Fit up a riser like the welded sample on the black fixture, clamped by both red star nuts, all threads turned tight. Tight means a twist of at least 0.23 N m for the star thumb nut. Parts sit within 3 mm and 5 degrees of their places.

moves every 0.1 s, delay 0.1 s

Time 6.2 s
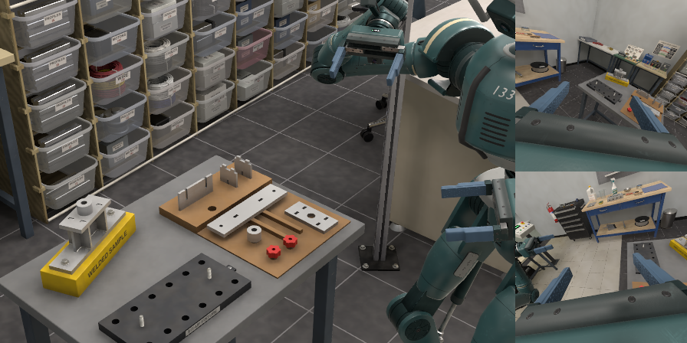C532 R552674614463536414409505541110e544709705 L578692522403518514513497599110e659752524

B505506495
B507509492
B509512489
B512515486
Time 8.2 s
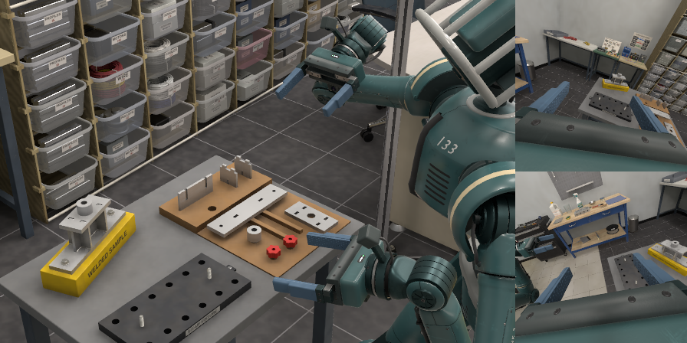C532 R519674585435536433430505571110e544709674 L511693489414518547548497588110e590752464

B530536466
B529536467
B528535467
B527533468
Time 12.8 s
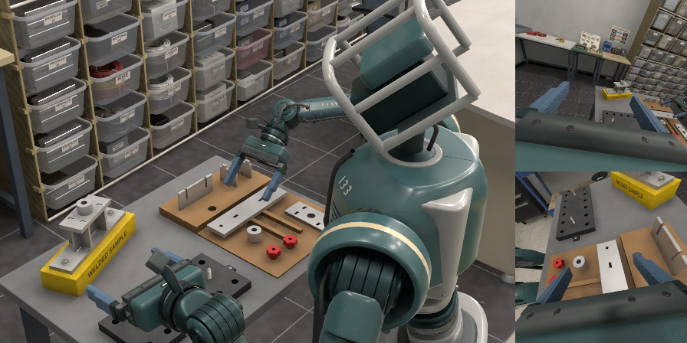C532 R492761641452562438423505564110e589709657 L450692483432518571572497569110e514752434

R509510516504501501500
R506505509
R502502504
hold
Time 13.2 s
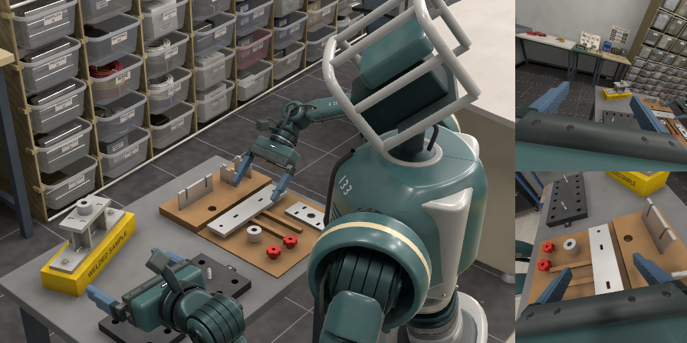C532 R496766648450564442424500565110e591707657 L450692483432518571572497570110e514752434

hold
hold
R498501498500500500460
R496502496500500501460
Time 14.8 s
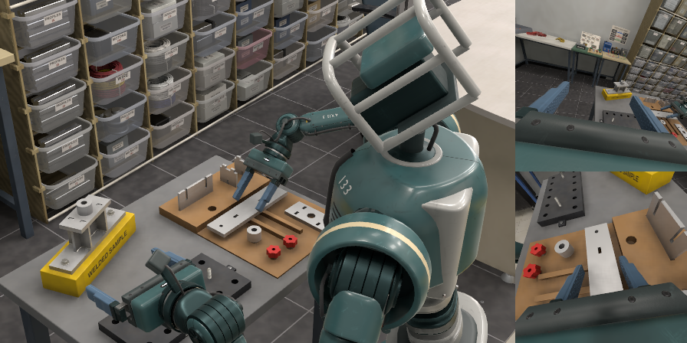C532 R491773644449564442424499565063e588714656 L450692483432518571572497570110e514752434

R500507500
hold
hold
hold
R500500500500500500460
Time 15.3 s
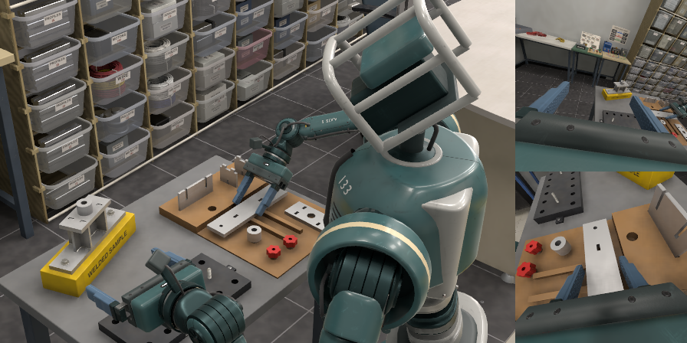C532 R491776644449564442424499565063e587716656 L450692483432518571572497570110e514752434

R500500500500500500460
R500500500500500500460
R500500500500500500490
R500500500500500500490
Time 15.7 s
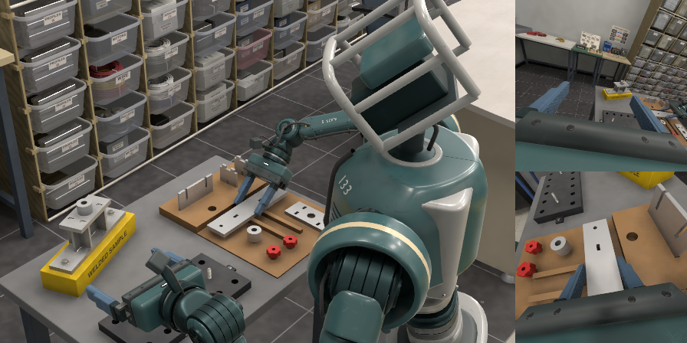C532 R491776644449564442424499565055e587716656 L450692483432518571572497570110e514752434

R500500500500500500490
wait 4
R500492499
R499484497
R493481486
R488482473
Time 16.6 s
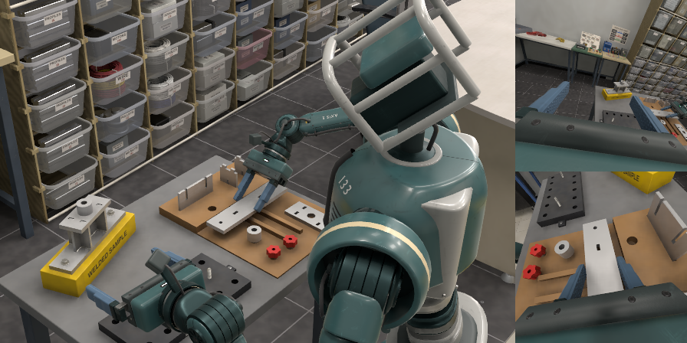C532 R491772642449564443424499565055e588714656 L450692483432518571572497570110e514752434

R483485462
R480487455
R478488451
R478489451
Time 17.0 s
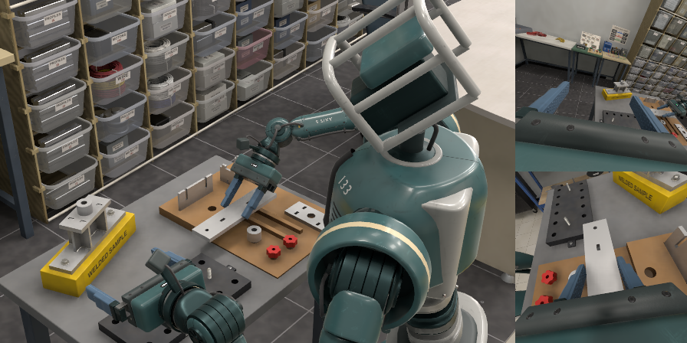C532 R483766625450565443424499565055e585714656 L450692483432518571572497570110e514752434

R478491451
R479492450
R479493450
R479494451
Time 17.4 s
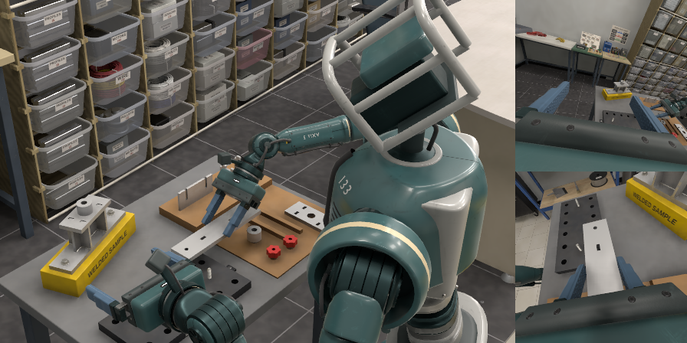C532 R473763602450565443424499565055e575722654 L450692483432518571572497570110e514752434

R478495451
R478496450
R479498450
R480500452
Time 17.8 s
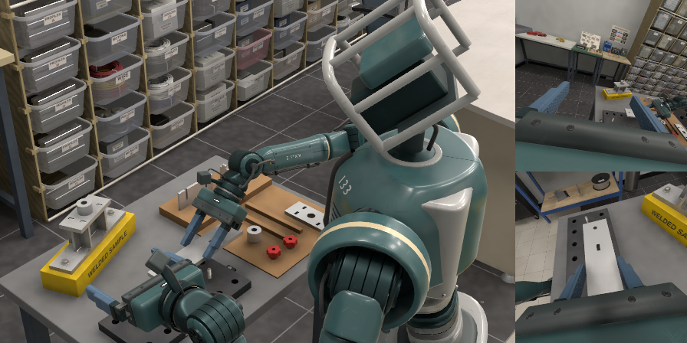C532 R464761580450564442424499565055e560731648 L450692483432518571572497570110e514752434

R483503458
R486505467
R491508477
R495510486
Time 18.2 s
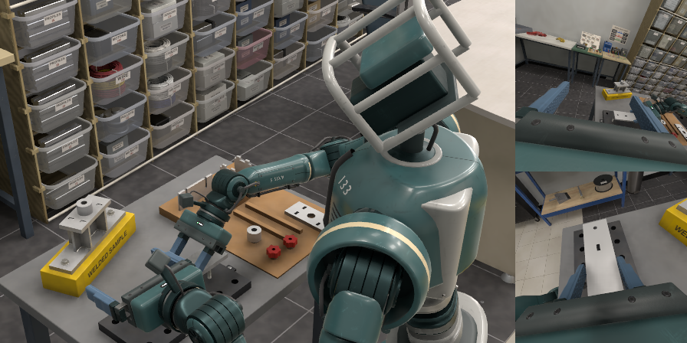C532 R456763563450564442424499565055e547738638 L450692483432518571572497570110e514752434

R498506494
hold
hold
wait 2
R500504501
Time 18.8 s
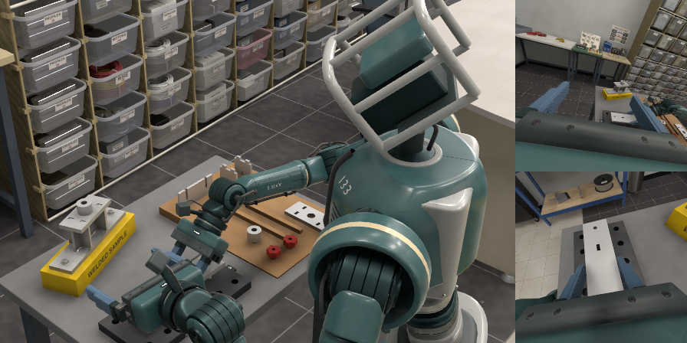C532 R455766560450564442424499565055e545740635 L450692483432518571572497570110e514752434

R500508502
R500507502
R500504501
R500503500
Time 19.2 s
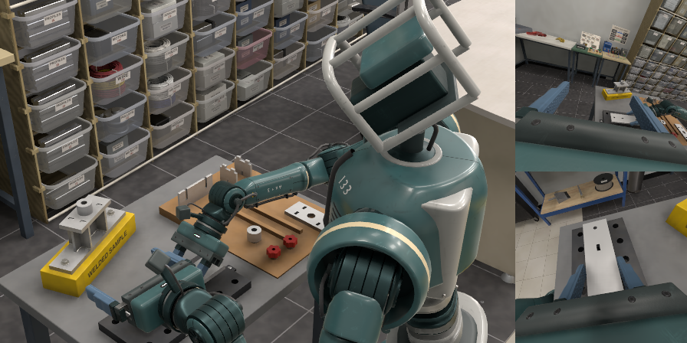C532 R455768561450564442424499565055e545740634 L450692483432518571572497570110e514752434

R500502500
R500500500
hold
hold
R500503500
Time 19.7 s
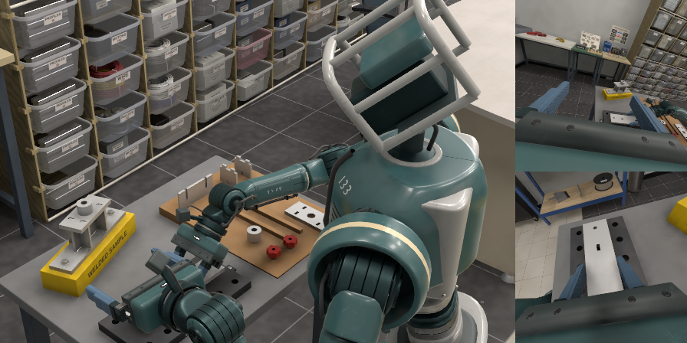C532 R455769561450564442424499565055e545741634 L450692483432518571572497570110e514752434

R500506500
R501507500
R500507500
R500507500
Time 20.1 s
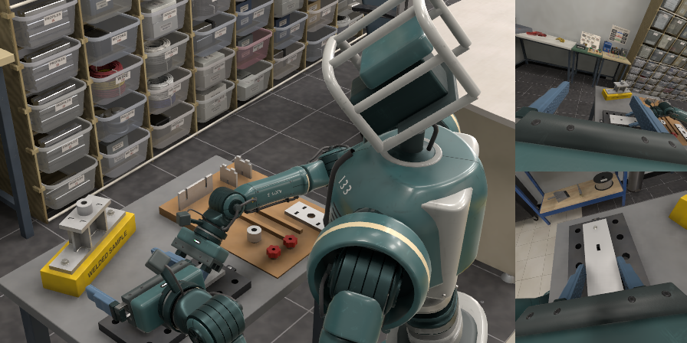C532 R455772561450564442424499565055e546742634 L450692483432518571572497570110e514752434

R500506500
R500504500
R500502500
hold
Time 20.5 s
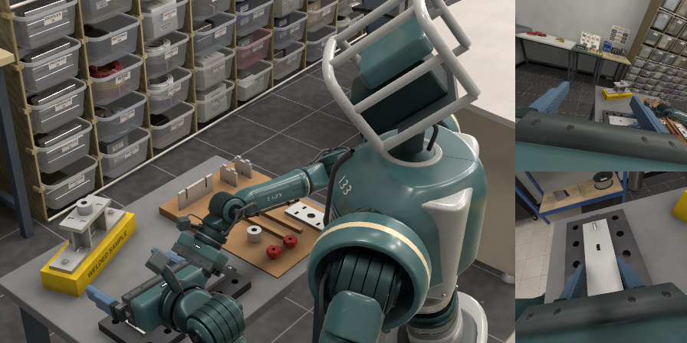C532 R455775561450564442424499565055e546742633 L450692483432518571572497570110e514752434

hold
R501501500500500500513
hold
hold
hold
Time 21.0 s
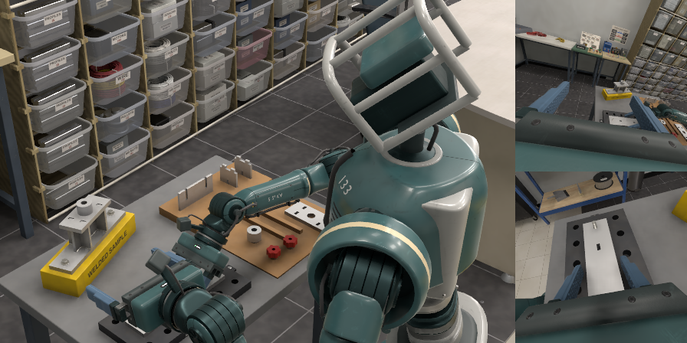C532 R455775561449564442424499565068e546743633 L450692483432518571572497570110e514752434

hold
hold
R500494501
R502487502502498500500e496491507
R511485509507493499500
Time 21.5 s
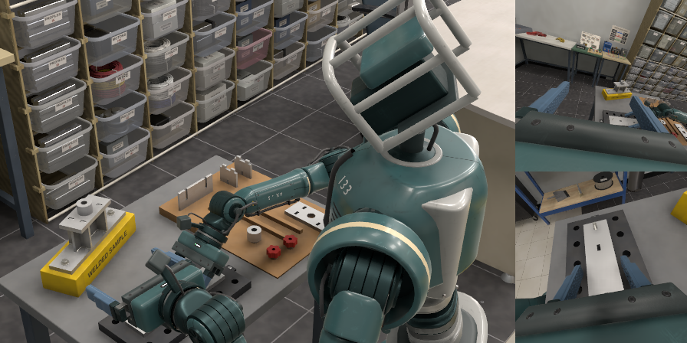C532 R455773561450564442424499565068e546742633 L450692483432518571572497570110e514752434

R522487516511488498500
R532489523515483497500
R538492529518479496500
R541494532519478496500
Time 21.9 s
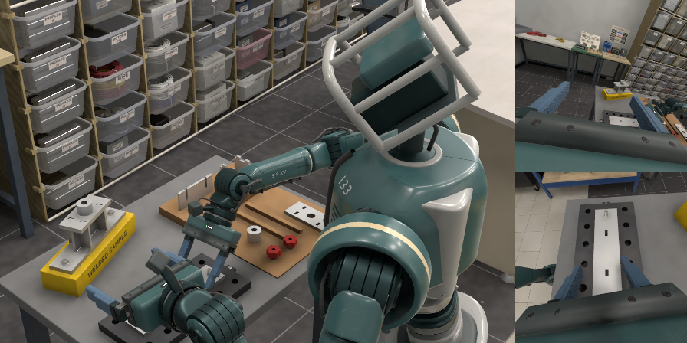C532 R466768569463576447412490547068e547734641 L450692483432518571572497569110e514752434

R542495533519478496500
R542497533520478496500
R542499534520477496500
R542500535519477496500
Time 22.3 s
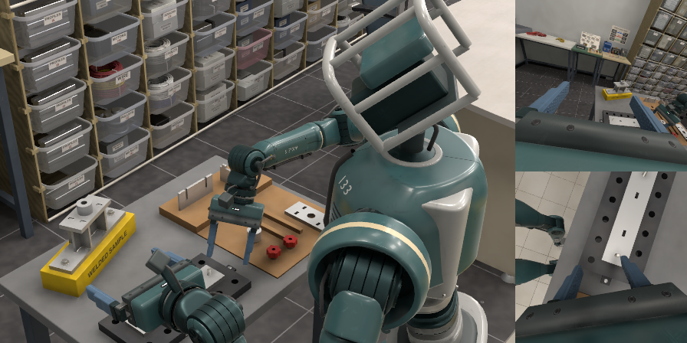C532 R485766584482592464402486512068e552723650 L450692483432518571572497569110e514752434

R541501534519478495500
R539505532519479496500
R534509530517481496500
R525512522514485497500
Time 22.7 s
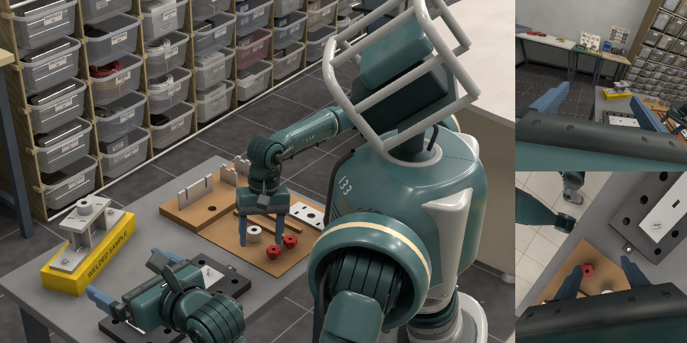C532 R502768598495599488403492477068e559715655 L450692483432518571572497569110e514752434

R515513513510489498500
R507509506505494498500
hold
hold
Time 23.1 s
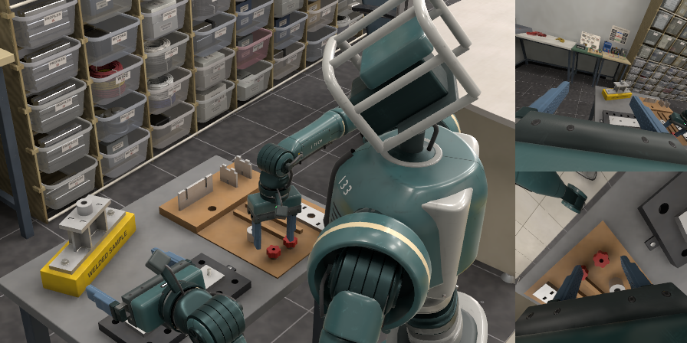C532 R508772604499600500407499463068e562714656 L450692483432518571572497570110e514752434

hold
R500504500500500500474
R499508499
R499510499
R500511500
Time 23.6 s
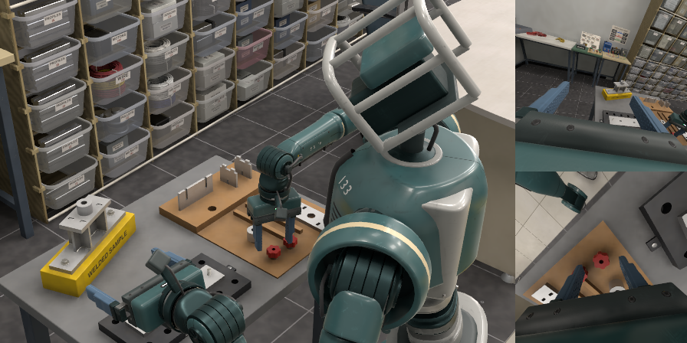C532 R507774604499600500407499463058e562715656 L450692483432518571572497570110e514752434

R501511500
R500510500
R500506500500499501500
hold
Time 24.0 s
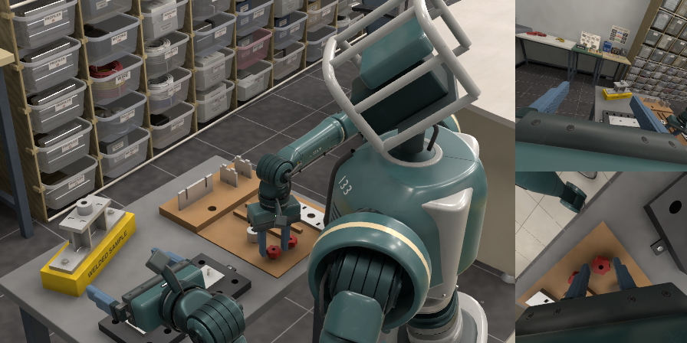C532 R507778604499600500407499463042e562717655 L450692483432518571572497570110e514752434

R500500499500500500500
hold
R500500500500500500460
R500500501500500500460
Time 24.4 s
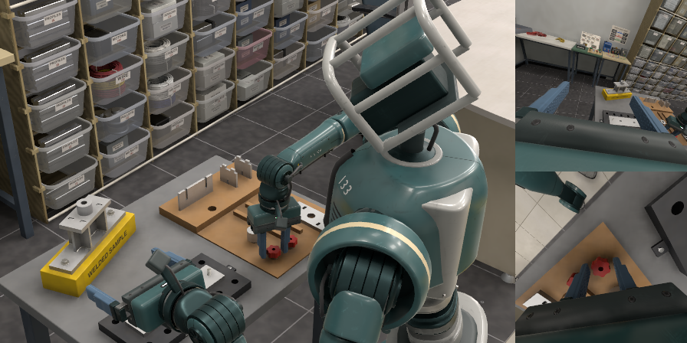C532 R507779603499600500407499463042e562717655 L450692483432518571572497570110e514752434

R500500500500500500464
hold
hold
hold
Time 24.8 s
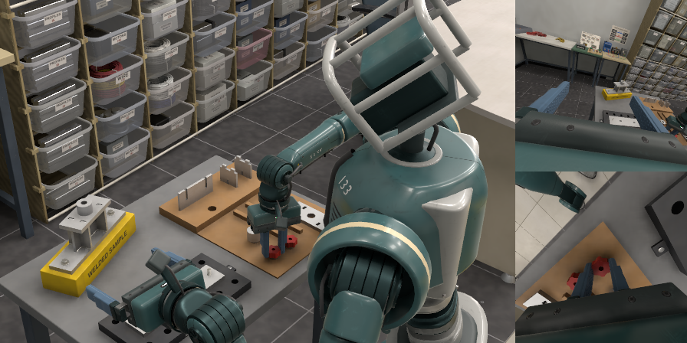C532 R507779603499600500407499463028e562717655 L450692483432518571572497570110e514752434

R500492500
R498484498500498500500
R489479491500492500500
R479479482500486500500
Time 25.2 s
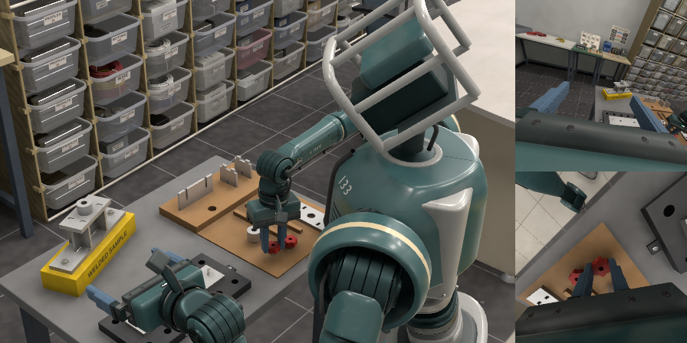C532 R507774603498600500408498460028e562716655 L450692483432518571572497570110e514752434

R470481474500482500500
R463484468500479500500
R460487465500477500500
R460489464500477500500
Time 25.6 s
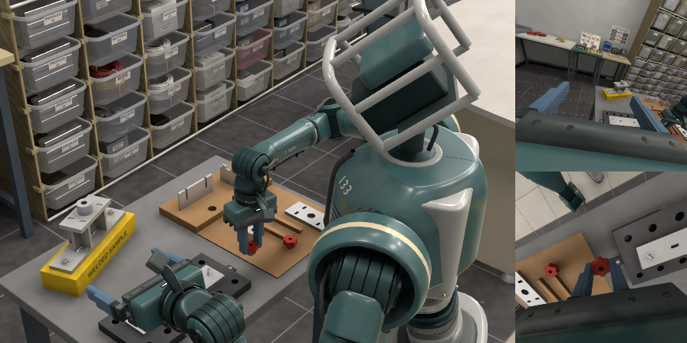C532 R493766590499600500424499435028e545718649 L450692483432518571572497570110e514752434

R460491464500477500500
R460492465500477501500
R459493465500477501500
R459495464500478501500
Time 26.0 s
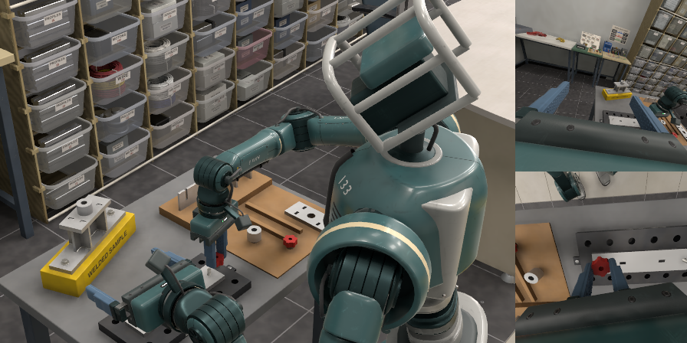C532 R475762574499600500452499412028e524717635 L450692483432518571572497570110e514752434

R459496464500478501500
R459497464500477501500
R459499464500477501500
R460502465500478501500
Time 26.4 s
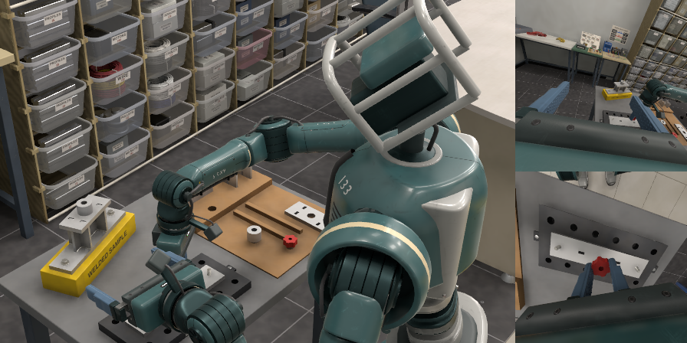C532 R457760558500600500485500401028e509713616 L450692483432518571572497570110e514752434

R465505471500481501500
R471507476499484501500
R480510484499488501500
R488512491500492501500
